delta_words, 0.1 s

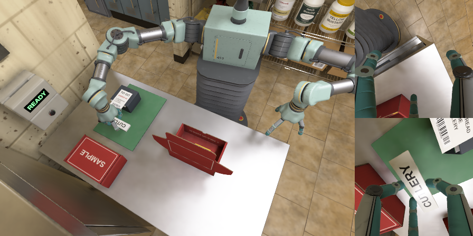R -374 879 463, 0 100 0, 100 0 3, 46, tips 0 -29 145, 31 18 146, -25 12 145. L 422 855 415, -1 100 -3, 86 -1 -51, 142, tips 0 82 147, 71 -41 147, -71 -41 147. Base. Camera 985, -6 88 48, 100 7 0

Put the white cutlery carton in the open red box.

R right 61 up 15 away 4 tipaway 0 close 16t500504498i487492496m506499498 L right 0t500499500i500500500m500500500 B500500500
